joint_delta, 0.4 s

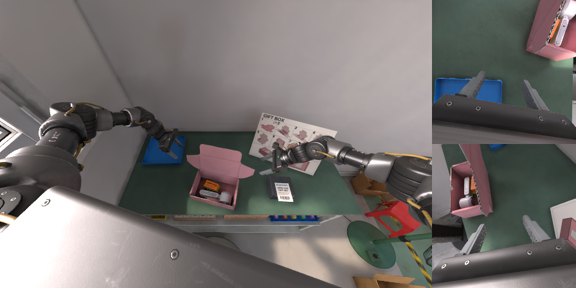R joints 72 27 -106 73 -36 19 47, 565 -103 964, -3 62 -79, 100 4 0, 78. L joints 70 50 -105 71 -43 18 31, 542 386 935, 9 -42 -91, -99 -14 -3, 78. Torso joints 936. Base. Camera 123 22 1626, 60 18 -78, 29 -96 0

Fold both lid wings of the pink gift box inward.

L499482522460498645456500 B500500500
